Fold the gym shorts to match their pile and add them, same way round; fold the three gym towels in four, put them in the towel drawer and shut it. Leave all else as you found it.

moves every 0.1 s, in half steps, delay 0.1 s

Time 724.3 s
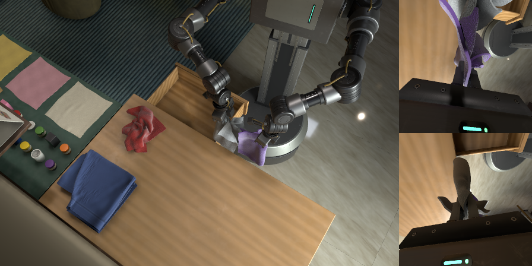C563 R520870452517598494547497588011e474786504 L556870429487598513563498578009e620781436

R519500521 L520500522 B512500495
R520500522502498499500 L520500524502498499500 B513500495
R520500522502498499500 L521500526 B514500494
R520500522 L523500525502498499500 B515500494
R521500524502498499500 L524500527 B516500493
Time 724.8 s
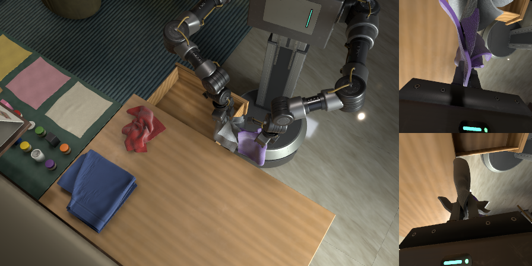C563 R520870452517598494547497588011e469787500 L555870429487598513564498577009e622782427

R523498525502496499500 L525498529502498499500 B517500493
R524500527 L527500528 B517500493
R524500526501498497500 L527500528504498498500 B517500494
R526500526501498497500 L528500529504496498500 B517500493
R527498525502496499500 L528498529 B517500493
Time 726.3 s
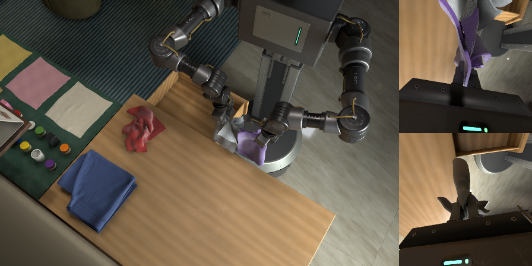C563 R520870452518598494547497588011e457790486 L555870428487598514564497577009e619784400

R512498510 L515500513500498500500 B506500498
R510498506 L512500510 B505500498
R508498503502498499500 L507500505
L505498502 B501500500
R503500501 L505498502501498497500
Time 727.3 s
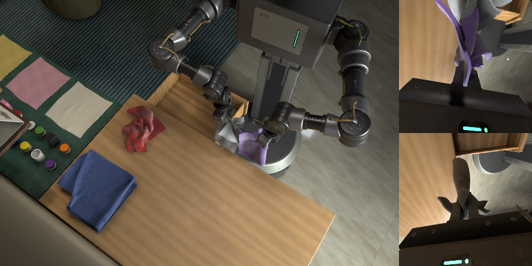C563 R521870452518598494546497589011e457790484 L557870428487598514563498578009e620784398

hold
hold
hold
hold
hold
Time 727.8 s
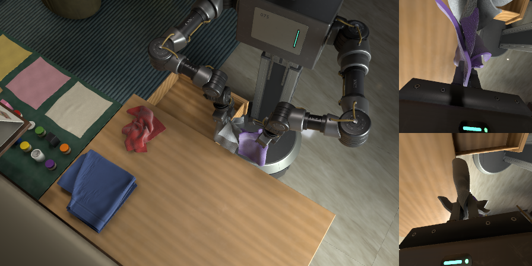C563 R521870452518598494546497589011e457790484 L557869428487598514563498578009e620784398

hold
hold
hold
hold
hold
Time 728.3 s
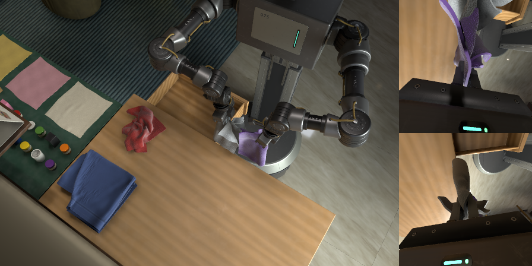C563 R521870452518598494546497589011e457790484 L557869428487598514563498578009e620784398

hold
hold
hold
hold
hold
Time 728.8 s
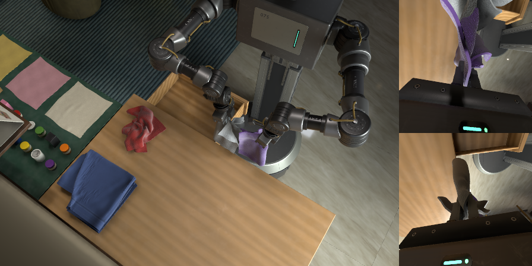C563 R521870452518598494546497589011e457790484 L557869428487598514563498578009e620784398

hold
hold
hold
hold
hold
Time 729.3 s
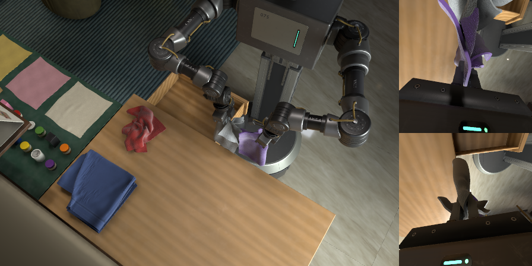C563 R521870452518598494546497589011e457790484 L557869428487598514563498578009e620784398

hold
hold
hold
hold
R504504504498500501500 L504506504498500501500
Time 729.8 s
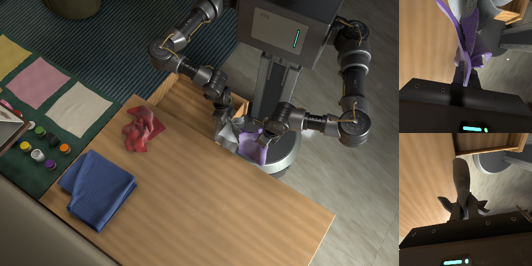C563 R521870452518598494546497589011e457790484 L557869428487598514563498578009e620784398

R510512511495500503500e504496496 L508512512496500502500
R515520517493500504500e511490490 L513520518493500504500
R517526521489500505500 L517526521490500507500
R516532519488500508500 L517534516488500508500
R511538512487500509500 L512540510488500508500
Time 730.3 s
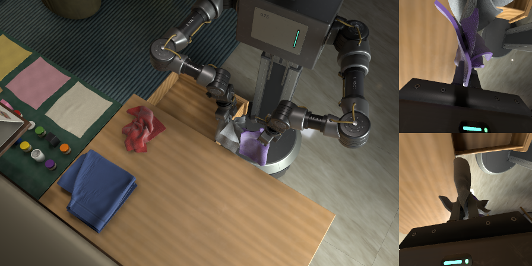C563 R524875455513598486546506588011e460791481 L560875432482598506563506578009e622789398

R504548504488500508500 L506548504488500506500
R502554499489500505500 L502554499489500505500
R501554497491500505500 L501554497492500506500
R498550496493500504500 L501550497494500505500
R497534495495500503500 L500534496
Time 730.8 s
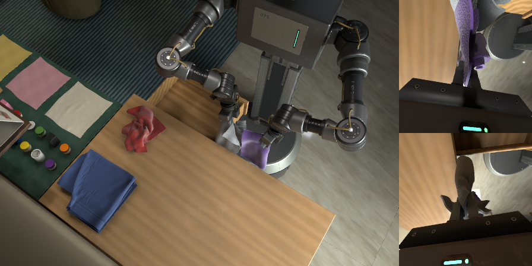C563 R525887456508597479546515588011e463802481 L561888432478597499562515577009e623800399

R495520491 L495520491
R487510479500500500500 L486510480500500500500
R477506467502500499500 L477506467502500499500
R470502455504500498500e489490505 L470502455504500498500
R468504451504500498500e490486503 L468502449504500498500
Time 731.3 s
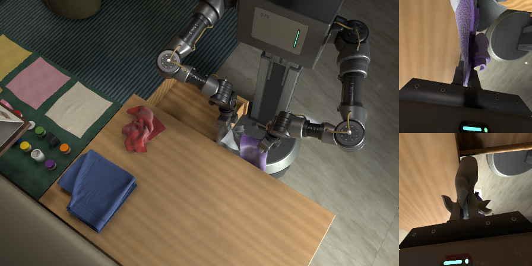C563 R522892450508598479546515588011e461804483 L557892427478598500562514577009e622802400

R468504449503500496500 L468504449504500498500
R468506454503500496500 L469506453504500498500e479494502
R472508458504500496500 L472508458505500497500e472494503
R476514461507500496500 L474512462507500496500e469498505
R477518463507500496500 L477520464509500495500
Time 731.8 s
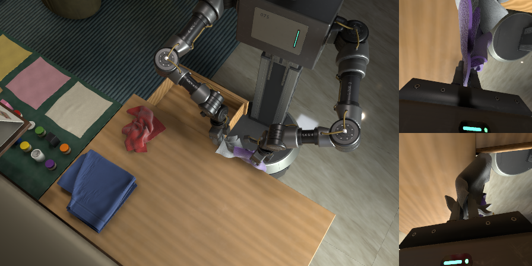C563 R513894437512598485547508588011e461803483 L549894414481598505563508577009e616801400

R477522464506500495500 L477524464508500494500
R479526468508500494500 L479526468508500494500
R480528470508500494500 L478526471508500494500
R480530470509500495500 L481530471508500494500
R481534471511500495500 L483534471508498494500
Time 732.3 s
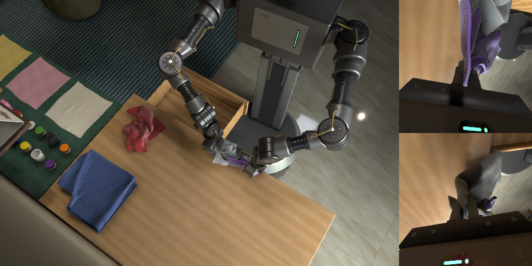C563 R508901429517598491547500588011e466806480 L543901406486598512563500577009e606804404

R484538477511500495500 L485538474511498495500
R488540481508500494500 L487540479511500495500
R490538485506500495500 L490538485
R493536490 L493534490503500496500
R497528495502500499500 L497528495
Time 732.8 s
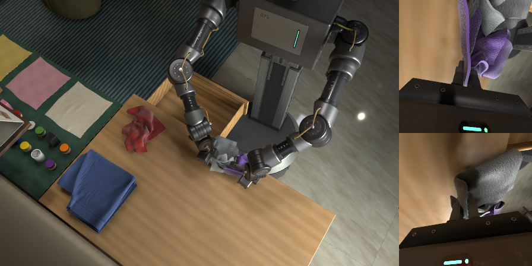C563 R504911424521598498546492588011e476812476 L540910400490598519563492577009e594811411

R498520496 L499522498
R500512500
R501506502502500499500 L500504500
hold
hold
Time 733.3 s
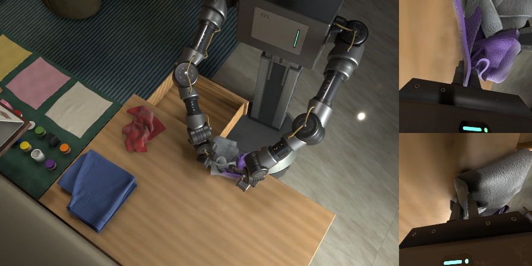C563 R504914423521598498547491588011e478814476 L539914400490598519563491577009e591813413

hold
hold
R500500500502500499513 L503500501502500499515
hold
L501500502
hold
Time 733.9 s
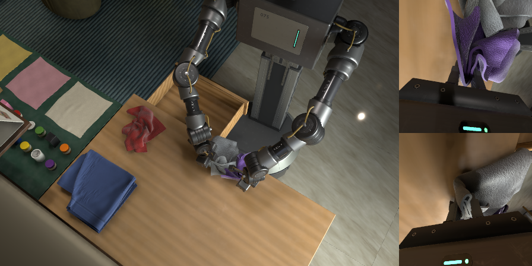C563 R504915423522598499547491588024e478814475 L539914400491598520563490577024e591813413

hold
hold
hold
hold
hold
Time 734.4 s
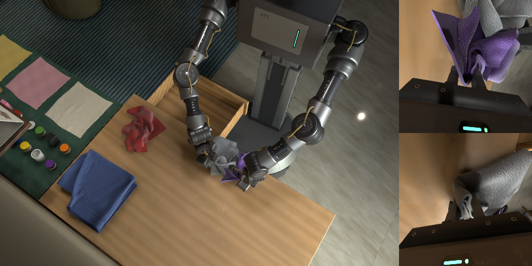C563 R504914423522598499547490588024e479814475 L539914400491598520563490577024e591813413

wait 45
L500500500
hold
L498500501
hold
L500500500
hold
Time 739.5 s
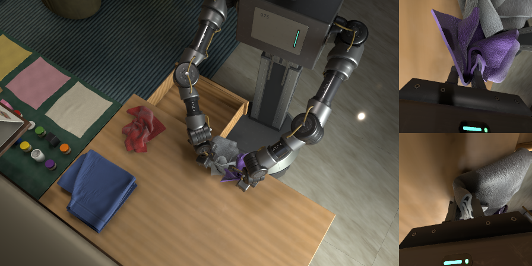C563 R504914423522598499547490588024e479814475 L539914400491598520563490577024e591813413

R500500500500500500506 L500500500500500500506
R498498496 L497498495
R493496490498500501508 L493496490498500501508
R488496481497500504500 L487496482495500503500
R482498473494500505500 L482498473493500504500
R480500465488500508500 L477500467490500507500
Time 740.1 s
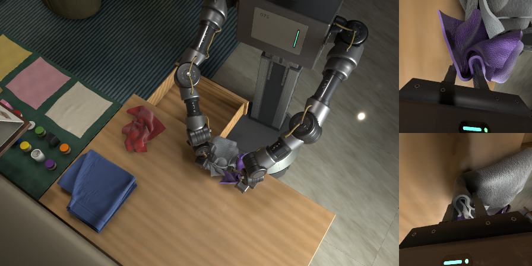C563 R502914420520598497547493588032e481813474 L537914396489598517563493578032e588813415

R476500461485500510504 L472500463487500509504
R473498460483500511500 L471498461481500512500
R472496463479500513505 L472494463479500513504
R481488476481500512500 L483488475481500512500
R491478491487500509505 L493478490487500509506
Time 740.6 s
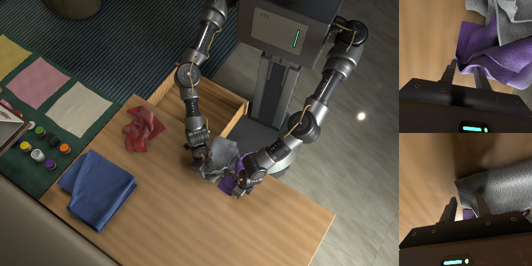C563 R496913410510598482546511588041e479813475 L530913388480598503563511577040e589813414

R494464501490500507500e459470512 L503464496490500507500
R496454506489500505504e454462512 L506454499490500507504
R497452508491500505500e458464514 L511452499492500506500
R496456511491500505503 L512456501492500506503
R498464514494500505500 L513464504493500504500
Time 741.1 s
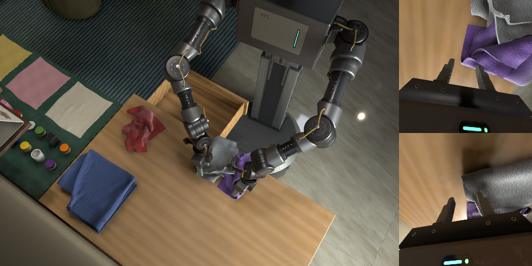C563 R494902412505596474545521586053e468805478 L532902387474596494562521576053e602805406

R501468520496500504503 L518470509495500503503e536474482
R505472527496500502500 L523472511496500502500
R505474531496500502500 L529474517497500504500
R507478532496500502500 L530478519497500504500
R507482532496500502504 L530482519496500502504
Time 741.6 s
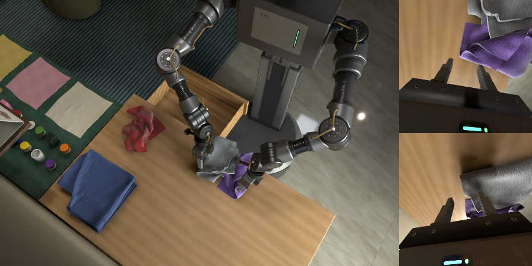C563 R495895418502595470545526585056e460800483 L538895390471595490561526575056e613800401

R507488528496500502500 L525488514496500502500
R504492521 L519492511
R501496511 L510496506
hold
L501500502500500500500
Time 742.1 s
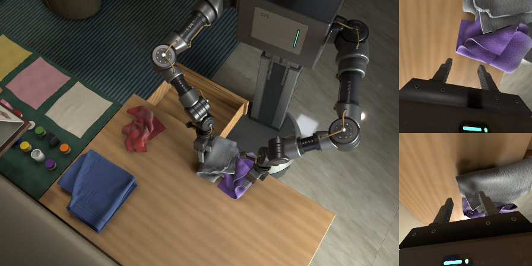C563 R496893423501595468545528585060e457800485 L542893393470595488561528574060e618799400

hold
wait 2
B492500503
B478500509
L502498504 B463499516
B452499521
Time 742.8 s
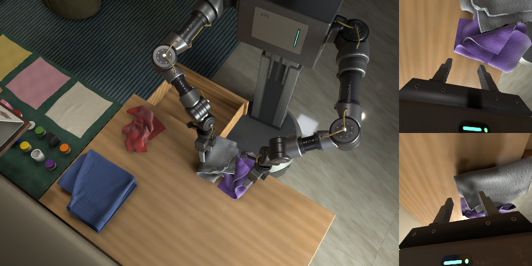C563 R500894425502595469543527586060e463800490 L546894396471595489559527576060e625799408

L510492513 B445499523
R508492512 B445499522
B451499520
R494506496500500500500 B462499515
R491512488 B479500508
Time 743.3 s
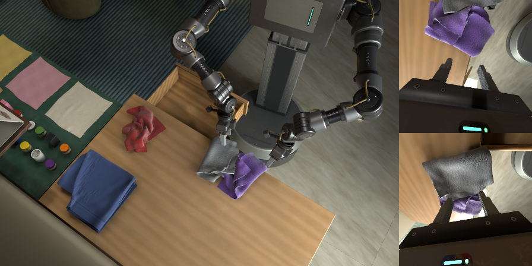C563 R525892447504594468536529589060e479800504 L573892422471595485552529580060e647799435

hold
hold
hold
L501496504
hold
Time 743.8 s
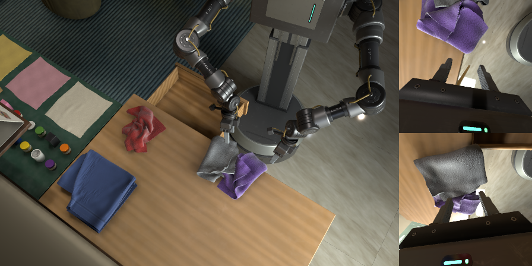C563 R524894446504595468535528589060e479800505 L573894421472595486552528580060e648799437

hold
hold
hold
hold
Re495516508
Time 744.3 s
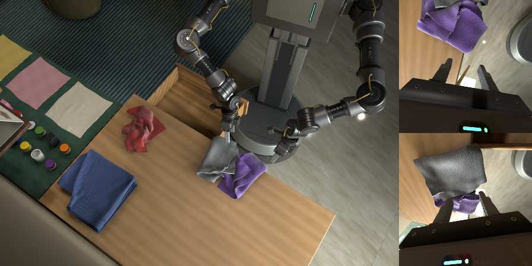C563 R525893447504595468535528589060e480800505 L573893421472595486552528580060e648799437

Re492528514
R500500504e494530513 L501500502498500501500
R499502509494500502500e492518512 L502502506495502504500
R498502518488498507500e483514517 L507504512489504506500
R501504530482498509500e479516523 L508506521483506511500
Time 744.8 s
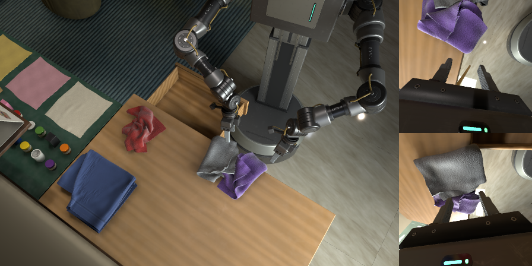C563 R524893448503594466535531588060e477805508 L574894422470594483553531579060e651800437

R506506538476498511500 L507510529480510514500
R506512545473498513500 L505516535475512518500
R510518543469496514500 L502522540474512521500
R510524539469496514500 L499526541472510521500
R516526537469498514500e494538524 L495526538472510521500
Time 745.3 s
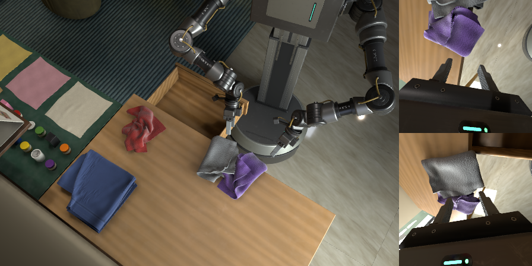C563 R526896458495583445528554579060e472814516 L575897431455583469553554566060e663810440

R517526532471498513500 L495528536473510519500
R519526527475498512500 L493526533477510517500
R512524521478498509500 L493524526480508514500
R509520514483500506500 L493520520485506510500
R510516505487500505500e544508470 L491518516488504509500
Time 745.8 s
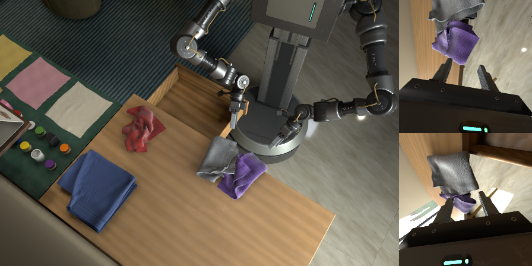C563 R530903466488568428519573565060e481814509 L573904439441568457548573549060e667824446

R513518506489498504500e524552508 L489516515490504508500
R510520509490498502500e513582536 L487516518490504508500
R505518509489500504500e515598552 L487516518490504508500
R508528510483500506500e544608548 L484526525486506509500e493558537
R517542511478498510500e571608541 L478538532482508513500
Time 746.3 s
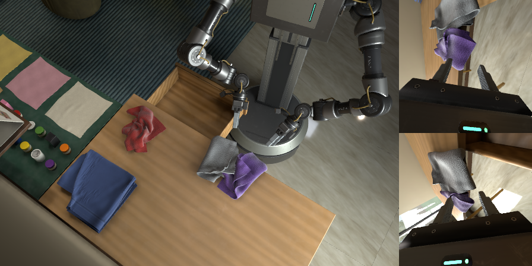C563 R533909468485559421515581557060e487834517 L570910444434558453544581538060e665834452

R524544508476498511500e571596541 L479540534480508514500e481576557
R521534505479500508500e554576546 L480532527483506511500e486564554
R510522505486500503500e531548535 L486520518489502506500e495542538
hold
R500502500498500501500
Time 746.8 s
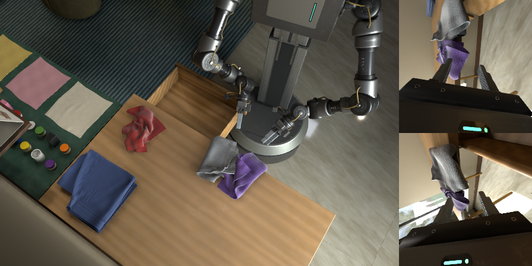C563 R537917469483547413509588546060e498850526 L566917450428547450539588527060e663847462

hold
R502500499
hold
R500500500500500500503 L500500500500500500504
R498502494 L496504495498500501500
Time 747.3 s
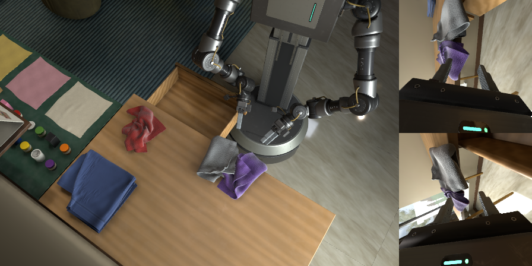C563 R537917469483547413509588546061e498850526 L566917450428547450539588527060e663847462

R496506489498502501510e501510513 L493508488499500503512
R494508483496506501500e503516518 L489512483497500503500
R492510479495506504509e509518518 L486516480495500504509
R493510475495506504500e512518519 L483516477495500504500
R492512473494506502509e513522523 L479516474495500504510
